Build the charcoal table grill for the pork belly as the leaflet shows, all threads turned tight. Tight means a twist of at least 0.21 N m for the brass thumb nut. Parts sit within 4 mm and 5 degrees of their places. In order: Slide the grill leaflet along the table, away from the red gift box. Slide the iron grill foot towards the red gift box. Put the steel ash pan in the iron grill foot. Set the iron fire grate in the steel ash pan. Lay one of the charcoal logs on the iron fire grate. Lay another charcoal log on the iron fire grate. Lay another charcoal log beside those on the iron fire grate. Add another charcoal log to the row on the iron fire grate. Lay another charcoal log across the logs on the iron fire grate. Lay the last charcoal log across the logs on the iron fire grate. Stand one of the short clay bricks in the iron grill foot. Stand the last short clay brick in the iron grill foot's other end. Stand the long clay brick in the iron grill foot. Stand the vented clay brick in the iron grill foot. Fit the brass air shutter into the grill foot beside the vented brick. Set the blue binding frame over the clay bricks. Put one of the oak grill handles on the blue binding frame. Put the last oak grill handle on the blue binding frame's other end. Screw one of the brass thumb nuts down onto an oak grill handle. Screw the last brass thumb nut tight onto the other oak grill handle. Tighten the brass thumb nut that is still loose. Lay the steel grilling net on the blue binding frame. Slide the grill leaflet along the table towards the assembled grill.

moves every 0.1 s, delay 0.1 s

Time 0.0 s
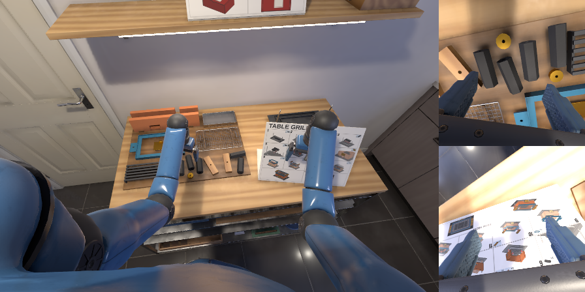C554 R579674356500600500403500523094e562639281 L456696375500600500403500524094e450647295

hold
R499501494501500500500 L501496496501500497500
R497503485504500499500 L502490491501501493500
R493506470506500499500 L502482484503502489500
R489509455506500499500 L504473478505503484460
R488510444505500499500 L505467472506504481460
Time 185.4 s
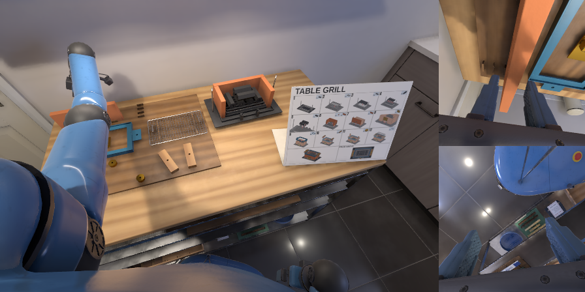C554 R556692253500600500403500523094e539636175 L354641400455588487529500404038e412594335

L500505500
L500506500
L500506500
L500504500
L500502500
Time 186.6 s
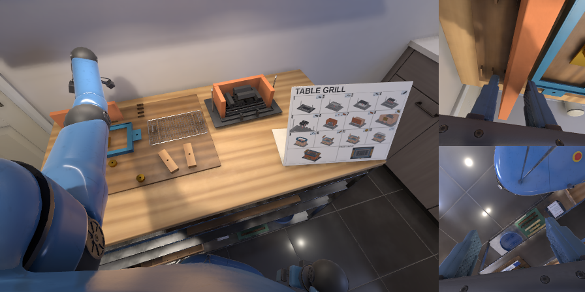C554 R556692253500600500403500523094e539636175 L354644400455588487529500404032e412594335

hold
hold
L500492500
L500480500
L501463500500505499500
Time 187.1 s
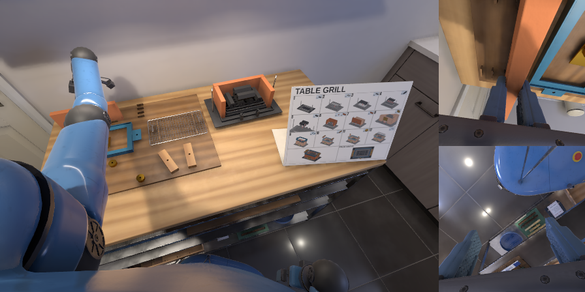C554 R556692253500600500403500523094e539636175 L354643400455588486529500404020e412594334

L504449499499512497500
L510446497498516495500
L515448495497519495500
L517457496498519496500
L517468498500516498500
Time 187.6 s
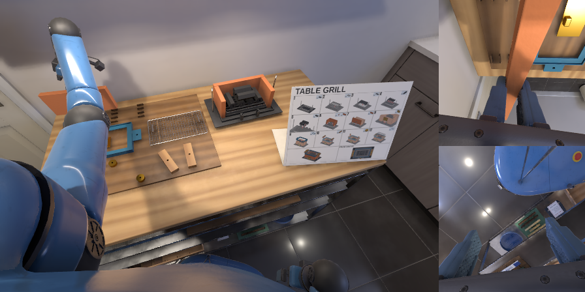C554 R556692253500600500403500523094e539636175 L358617399460591495502496400020e412595334

L516473502503515501500
L517473507506518504500
L522474509507520506500
L528477508508520507500
L533480505508521507500
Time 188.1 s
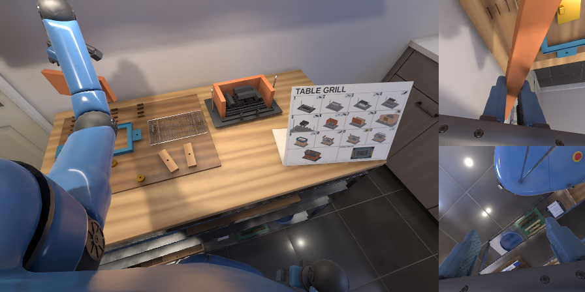C554 R556692253500600500403500523094e539636175 L369603402457588518468504405020e418603333

L537484503507522507500
L541486502506522507500
L545487501506522506500
L550488500507522506500
L553488499507522506500
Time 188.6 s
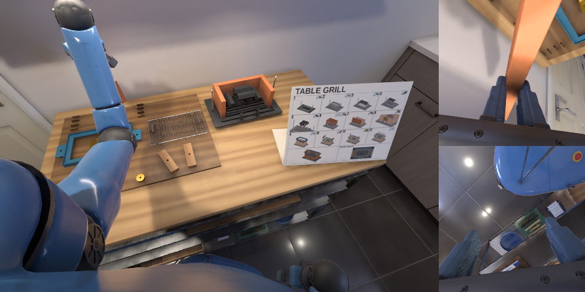C554 R556692253500600500403500523094e539636175 L388596403459580544435508425020e426612330

L556489498507522505500
L559491499506521503500
L560493500505520502500
L561494500504519501500
L561497500503519500500
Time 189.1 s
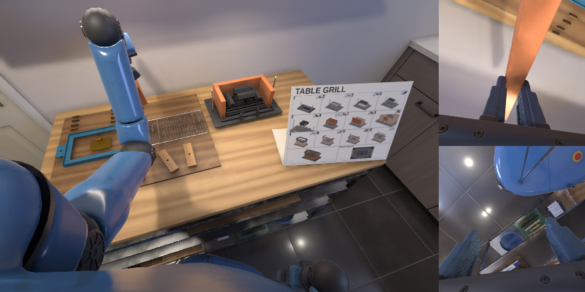C554 R556692253500600500403500523094e539636175 L422591403478570568408509462020e440622326

L561499500502518499500
L561501500501518498500
L561502499500518499500
L561505498498518499500
L561507498497519500500
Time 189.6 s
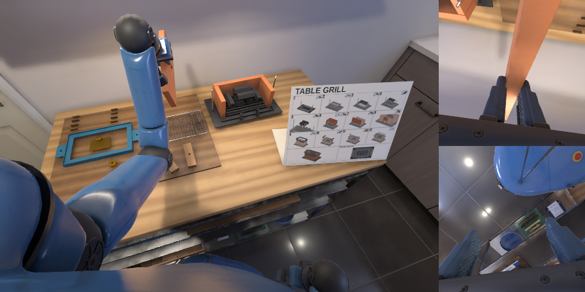C554 R556692253500600500403500523094e539636175 L456592403504569572401511496020e452623325

L560509499496520501500
L559511499495520502500
L557513498494521504500
L555515498493522505500
L552516498493523506500
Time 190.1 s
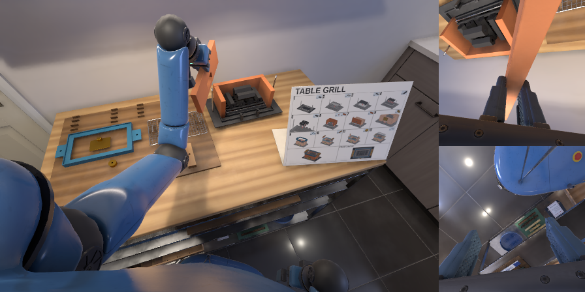C554 R556692253500600500403500523094e539636175 L489599402527577558406507533020e464620325

L548516498493523507500
L543517498493523507500
L539518497493523507500
L531518497493521506500
L524517496494518506500
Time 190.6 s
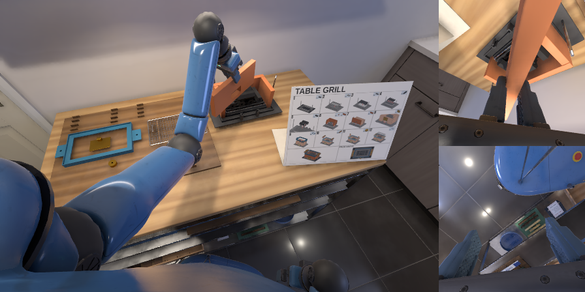C554 R556692253500600500403500523094e539636175 L513610401536588532428504570020e473612328

L517514498496514504500
L513511502498511502500
L516513510500513500500
L523518519503516498500
L521521523505516498500
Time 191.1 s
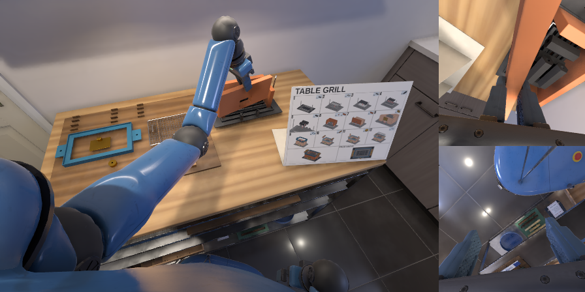C554 R556692253500600500403500523094e539636175 L524619404538591517451504587020e477606331

L515523522505515498500
L508520516503511498500
L502515508502506498500
L499508503
hold
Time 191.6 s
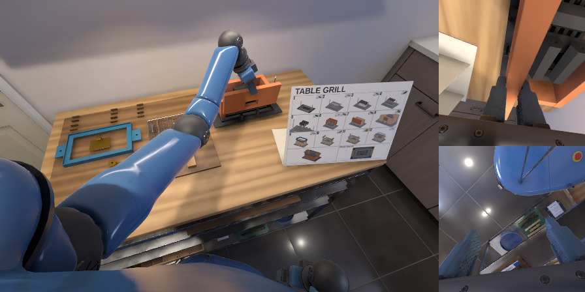C554 R556692253500600500403500523094e539636175 L530631412544588514470500595020e476602333

hold
hold
L498503501
L497508501
L497511501
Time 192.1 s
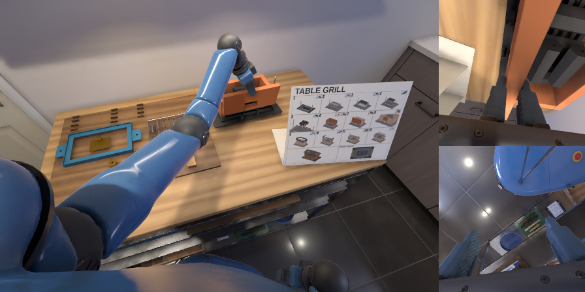C554 R556692253500600500403500523094e539636175 L529633413544588514470500595020e476603333

L498511501
L498508500
L499505499
hold
hold
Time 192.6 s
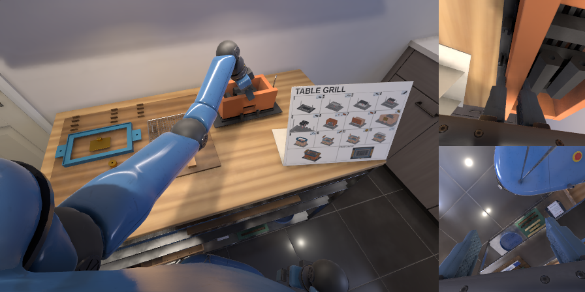C554 R556692253500600500403500523094e539636175 L529638413544588514470500595020e475604332

L500498500
hold
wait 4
L500499499
L500500499501501500500
L500502499
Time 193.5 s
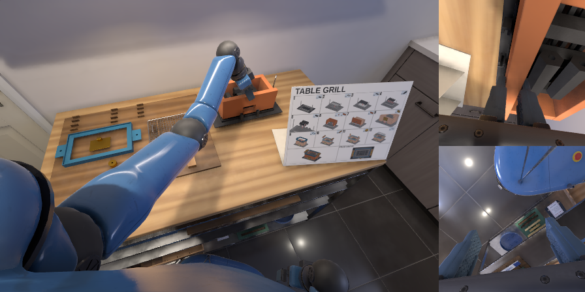C554 R556692253500600500403500523094e539636175 L529638413544588514470500595020e475604332

L499503499
L499504499
L499504500
L500504500
L500503500
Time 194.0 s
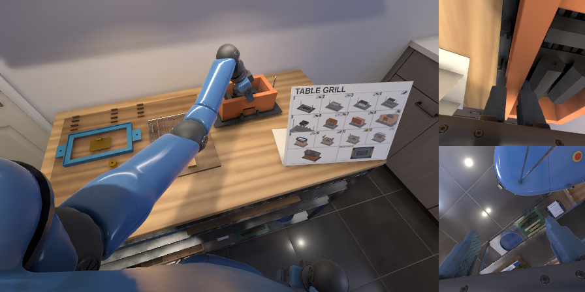C554 R556692253500600500403500523094e539636175 L529641413544588514470500595020e475605332

L500501499
hold
hold
L500500500500500500510
L500500500500500500508
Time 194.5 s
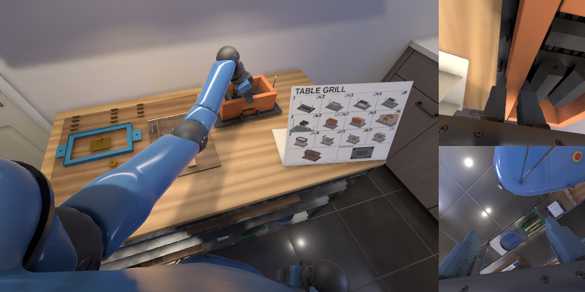C554 R556692253500600500403500523094e539636175 L529642413544588514470499595020e475606331

hold
hold
hold
hold
hold
L500491500
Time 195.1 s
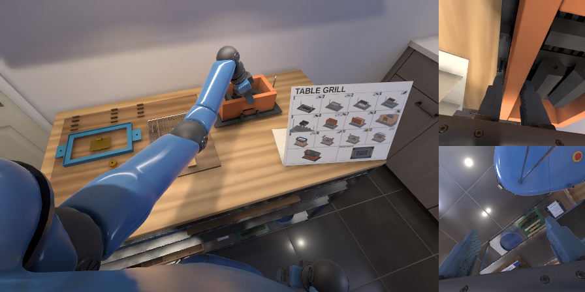C554 R556692253500600500403500523094e539636175 L529642413544588514470499595028e475606332

L500479500
L498472499499498501500
L495471497498496501500
L487476491498494502500
L476485485497491503513
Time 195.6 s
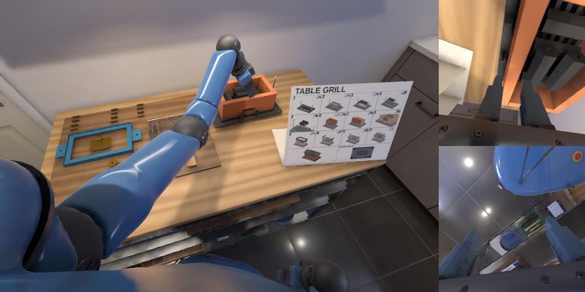C554 R556692253500600500403500523094e539636175 L527630413543589515466500594028e475604332

L465496478496488504500
L456505472495486505500
L457510474495486504500
L463511482496487502500
L460514491497486501500
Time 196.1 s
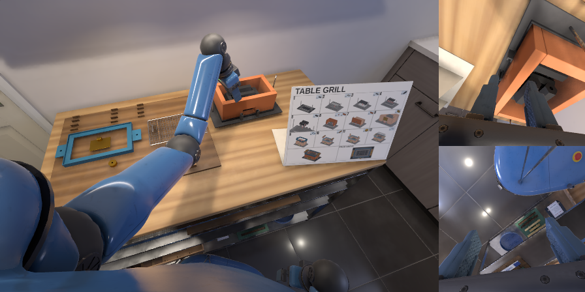C554 R556692253500600500403500523094e539636175 L508630400533593518445504583041e467620325

L452518497498484501500
L445522503496483502500
L441526506493483502500
L444527508491484503500
L449526509489486503500
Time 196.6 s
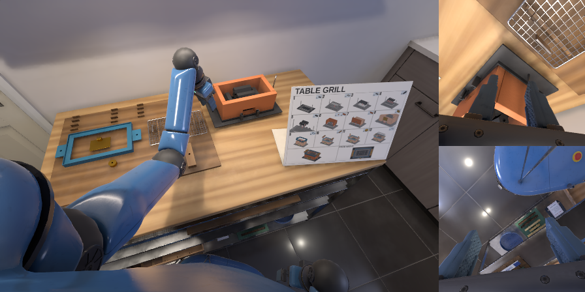C554 R556692253500600500403500523094e539636175 L479642401525595518422508562041e454626322

L459520507489488503500
L470515505491491502500
L483508502495495501500
L493502500
hold
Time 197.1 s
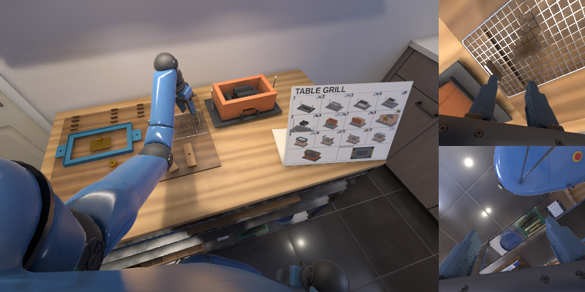C554 R556692253500600500403500523094e539636175 L462650403519598507413514546041e449623325

hold
L501500500
hold
hold
L501500501
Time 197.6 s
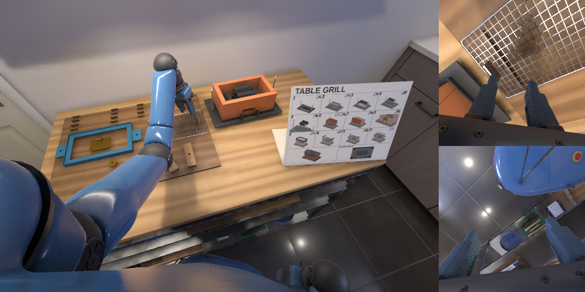C554 R556692253500600500403500523094e539636175 L462650403519598507413514547041e449623325

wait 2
L500500500
hold
R500499500 L500499500
R500494500e500494500 L500494500e500493501
R500486500e500486500 L500486500e500485501
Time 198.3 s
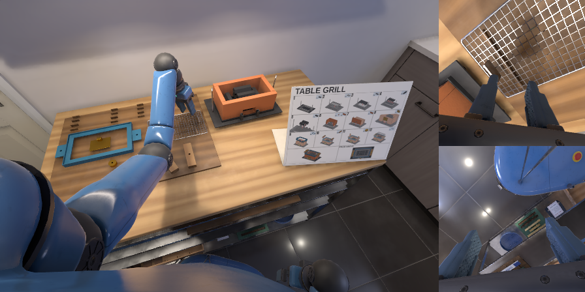C554 R556692253500600500403500523094e539637175 L462650404519598507413514547041e449623325

R500479500e500480500 L500479500e500479501
R500475499e500479500 L500474499e500477501
R500474499e500479500 L500474499e500477502
R500477500e500480500 L500477499e500478501
R500480500e500480500 L500480500e500479500
